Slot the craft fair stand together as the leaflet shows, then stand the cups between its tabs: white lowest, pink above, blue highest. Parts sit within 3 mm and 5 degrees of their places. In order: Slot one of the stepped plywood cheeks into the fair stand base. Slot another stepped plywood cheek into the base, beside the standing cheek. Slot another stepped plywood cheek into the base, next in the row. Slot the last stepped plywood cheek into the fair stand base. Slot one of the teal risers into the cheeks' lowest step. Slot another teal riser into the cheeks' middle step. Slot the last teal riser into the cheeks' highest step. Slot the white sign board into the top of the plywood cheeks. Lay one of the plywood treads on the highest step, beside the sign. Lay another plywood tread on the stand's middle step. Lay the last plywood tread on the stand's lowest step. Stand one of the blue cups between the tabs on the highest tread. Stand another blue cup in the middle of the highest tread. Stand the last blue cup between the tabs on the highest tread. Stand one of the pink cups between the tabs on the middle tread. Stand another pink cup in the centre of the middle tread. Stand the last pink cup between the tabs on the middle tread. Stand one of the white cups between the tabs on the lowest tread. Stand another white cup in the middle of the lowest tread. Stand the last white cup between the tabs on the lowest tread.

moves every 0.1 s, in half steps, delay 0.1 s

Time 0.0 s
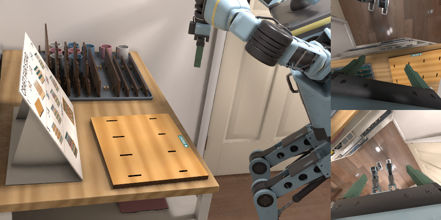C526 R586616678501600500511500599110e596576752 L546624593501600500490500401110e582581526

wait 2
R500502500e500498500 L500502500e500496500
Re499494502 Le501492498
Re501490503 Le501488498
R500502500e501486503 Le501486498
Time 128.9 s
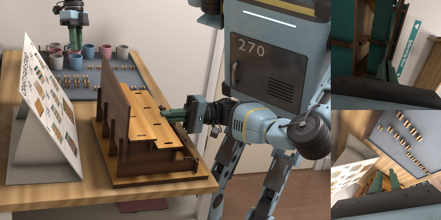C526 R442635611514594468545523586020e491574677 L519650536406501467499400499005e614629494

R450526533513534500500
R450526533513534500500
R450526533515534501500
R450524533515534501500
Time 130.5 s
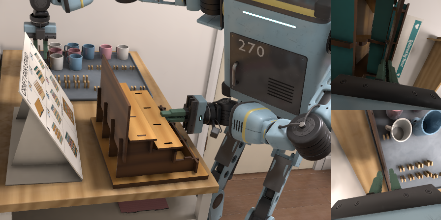C526 R406655635501600499596499526020e478584655 L519650536406501467499400499005e614629494

hold
R500502500 L498502499
L494504499500502500500
R500500500 L492506498
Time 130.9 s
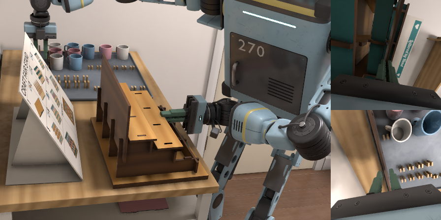C526 R406655635501600500596499526020e478584655 L519651536406501467499400499005e614629494

L496508500
L499510502
L500510500
L500510500
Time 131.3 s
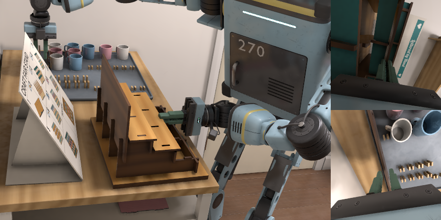C526 R406655635501600500596499526020e478584655 L518653536405501468499400499005e614630494

L500506500
hold
hold
R497516496
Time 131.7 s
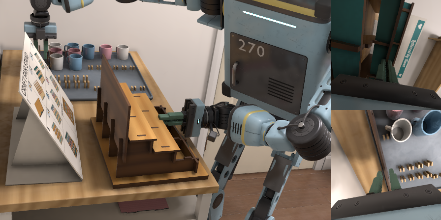C526 R406655635501600500596499526020e478584655 L518653536405500468500400500005e614630494

R496532496499500502500
R497538496
R499534497
R500520500
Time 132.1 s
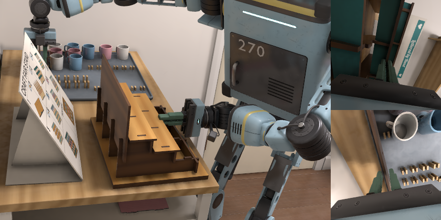C526 R406662634501600499596500526020e477587652 L518653536405500468500400500005e614630494

R499508502
hold
hold
R501500498500500500480 L500504500501500498511
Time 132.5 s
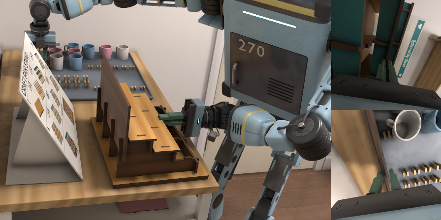C526 R406663634500600499596500526020e477588652 L518653536405500468500400500005e614630494

hold
hold
hold
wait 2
R500474500 L521498506497500501508
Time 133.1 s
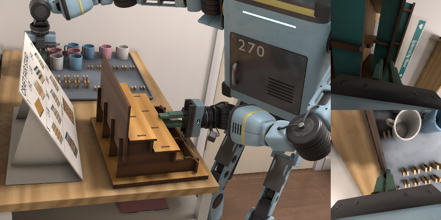C526 R406663634500600499596500526005e477588652 L518653536405501468499400499016e614630494

R501450498 L541494516494500504500
R511432492496492500500 L538482523484502510500e505502503
R524428483491482500500 L521470526474502516500e489496508
R537442476488474501500 L509466527470502521500e481496511
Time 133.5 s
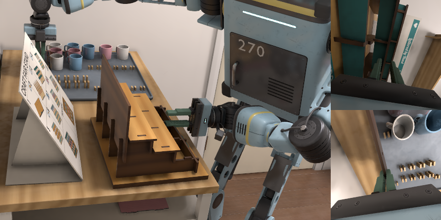C526 R407652633500600497595501531005e480582659 L525651539405494469504400508024e615631495

R545458469487468500500 L506468528468502520500e480498513
R548464466485466499500 L503466526468502520500e479494510
R549464464485466499500 L500464527468502520500e477490511
R548468466485466499500 L499468524468502520500e478490509
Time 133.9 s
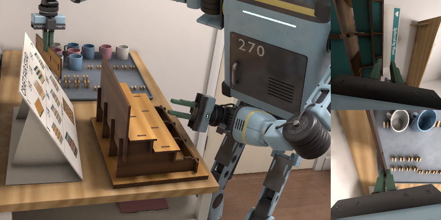C526 R417642626502599487585505552005e485578669 L526643545407473474519407531024e611629497

R548466466485466499500 L498466526470502521500e476486508
R550466467485466499500 L496468525470502519500
R551464465485466499500 L498468526469502518500
R550464467485466499500 L498468526468502520500
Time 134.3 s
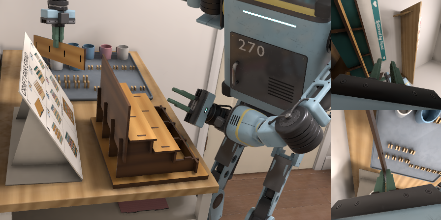C526 R428635619506597477569512571005e489575674 L525636551412455484532420551024e606626499

R550464467485466499500 L498466526468502520500
R550466467485466499500 L498468526469502518500
R550466467484466501500 L498470526469504518500
R550464467484466501500 L499470529468504520500e491490500
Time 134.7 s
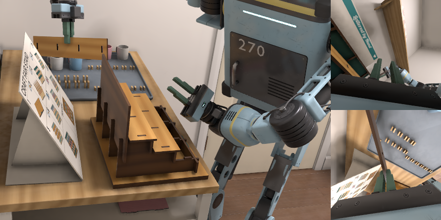C526 R439627612513594469549521585005e492574678 L525629556419441498543440568024e601622499

R552464468485466499500 L500470527468502520500
R552464468487468500500 L500472527469502518500
R550464467487466500500 L498470526470502519500e487482498
R550466467485466499500 L493472523477502515500e496494498
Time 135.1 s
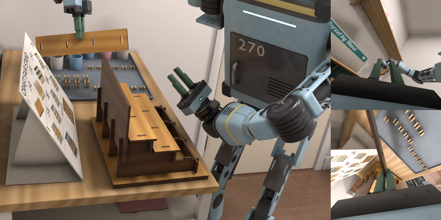C526 R450620605521591463526531591005e493573679 L524622562429432516551465578024e599619499

R552466468485466499500 L489476517485502508500
R551464470485466499500 L491484509494500504500
R551464470485466499500
R552464468485466499500 L498500499500500500500
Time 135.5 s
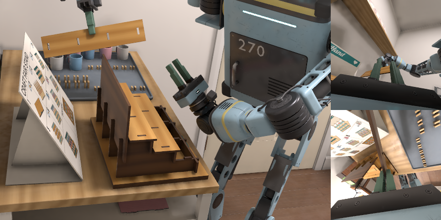C526 R462612598531586460502542591005e493573679 L523618566433429523553475581024e598618499

R554462469486466502500
R551464470486466502500
R551464470485466499500
R553464470485466499500
